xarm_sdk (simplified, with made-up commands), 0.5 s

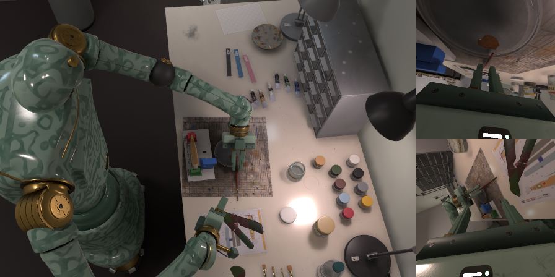R 514 -188 145, 35 71 -61, -28 -55 -79, 70. L 593 -1 34, -5 -74 -67, 100 -6 0, 15. Base. Camera 422 -522 1354, 5 43 -90, 100 -6 3
right.set_servo_cartesian([513.5, -188.5, 145.3, -127.9, 0.3, -26.2])
right.set_gripper_position(544)
left.set_servo_cartesian([593.4, -1.4, 34.4, -179.9, 47.6, 86.4])
left.set_gripper_position(115)
base.move(0.0, 0.0, 0.0)

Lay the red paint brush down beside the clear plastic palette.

right.set_servo_cartesian([513.5, -188.3, 145.3, -128.0, 0.3, -26.2])
left.set_servo_cartesian([552.8, 60.7, 99.3, -179.4, 47.4, 87.0])
left.set_gripper_position(424)
